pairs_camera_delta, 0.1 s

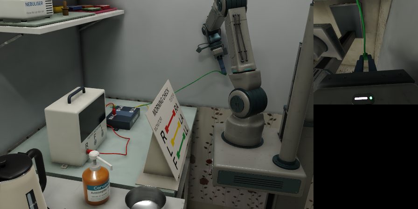R 343 -171 1489, 33 94 13, 17 -19 97, 13. Base. Camera 645, 2 -93 -38

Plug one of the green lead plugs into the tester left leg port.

position x=+5 y=-5 z=-2 rotation rx=-0.1 ry=-0.6 rz=+0.2 grip=-13 | base forward=+0 left=+0 turn_left=+0.0
